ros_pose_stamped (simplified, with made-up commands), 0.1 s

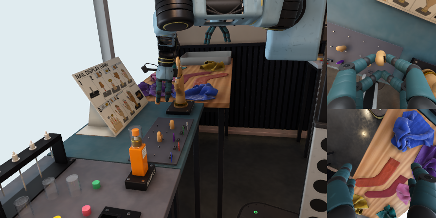R 462 -402 1117, 0 0 -100, 67 74 0, 112, tips 19 -66 131, 19 66 131, -19 66 131, -19 -66 131. L 474 200 965, 13 9 -99, 56 -83 0, 13, tips 19 13 130, 19 -17 131, -19 -5 127, -19 5 127. Base. Camera -27 976 1275, 51 -78 -36, -85 -52 -7
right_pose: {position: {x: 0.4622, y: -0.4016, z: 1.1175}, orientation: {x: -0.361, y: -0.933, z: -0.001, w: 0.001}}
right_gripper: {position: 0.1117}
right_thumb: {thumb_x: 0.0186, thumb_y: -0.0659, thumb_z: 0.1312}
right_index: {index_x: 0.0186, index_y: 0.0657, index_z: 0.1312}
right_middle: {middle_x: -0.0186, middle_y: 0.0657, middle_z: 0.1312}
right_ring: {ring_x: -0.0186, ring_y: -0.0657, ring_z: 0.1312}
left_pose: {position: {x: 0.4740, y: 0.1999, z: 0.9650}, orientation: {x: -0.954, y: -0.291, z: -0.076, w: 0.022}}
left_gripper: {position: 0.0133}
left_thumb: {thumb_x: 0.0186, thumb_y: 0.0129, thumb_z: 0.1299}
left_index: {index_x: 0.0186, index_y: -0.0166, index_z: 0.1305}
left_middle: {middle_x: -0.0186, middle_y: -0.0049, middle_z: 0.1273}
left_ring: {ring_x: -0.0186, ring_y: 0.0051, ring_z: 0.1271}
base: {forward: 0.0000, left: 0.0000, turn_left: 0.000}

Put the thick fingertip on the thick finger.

right_pose: {position: {x: 0.4624, y: -0.4019, z: 1.1177}, orientation: {x: -0.361, y: -0.933, z: -0.002, w: 0.001}}
left_pose: {position: {x: 0.4736, y: 0.1821, z: 0.9784}, orientation: {x: -0.988, y: -0.121, z: -0.094, w: 0.008}}
left_gripper: {position: 0.0000}
left_thumb: {thumb_x: 0.0186, thumb_y: -0.0077, thumb_z: 0.1197}
left_index: {index_x: 0.0186, index_y: 0.0179, index_z: 0.1100}
left_middle: {middle_x: -0.0186, middle_y: 0.0172, middle_z: 0.1130}
left_ring: {ring_x: -0.0186, ring_y: -0.0179, ring_z: 0.1121}
